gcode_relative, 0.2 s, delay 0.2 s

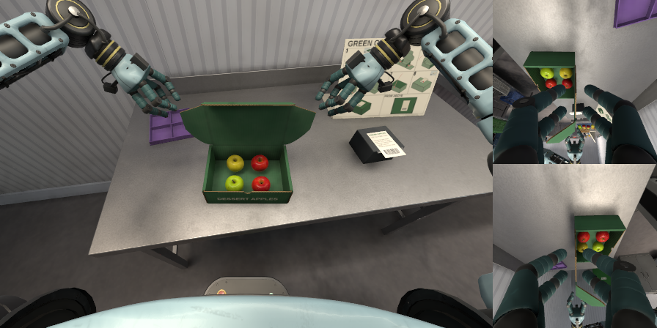R 552 -214 249, -1 56 -83, -100 0 2, 21, tips 19 -19 131, 19 19 131, -19 19 131, -19 -19 131. L 548 208 249, 1 -56 -83, 100 0 1, 25, tips 19 21 131, 19 -21 131, -19 -20 131, -19 20 131. Base. Head 0 54. Camera 127 0 561, 58 0 -81, 0 -100 0

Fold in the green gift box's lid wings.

T1 G91 G1 X0.3 Y12.9 Z-20.8 A0.0 B-0.2 C-0.2 S7.4
T1 M100 (thumb) 0.0 0.9 -0.6
T1 M100 (index) 0.0 -1.3 -0.7
T1 M100 (middle) 0.0 -2.2 -0.6
T1 M100 (ring) 0.0 2.2 -0.6
T2 G91 G1 X0.0 Y-13.5 Z-19.7 A0.0 B0.0 C0.0 S11.8
T2 M100 (thumb) 0.0 -2.1 0.7
T2 M100 (index) 0.0 0.6 1.0
T2 M100 (middle) 0.0 0.1 1.0
T2 M100 (ring) 0.0 0.1 1.1
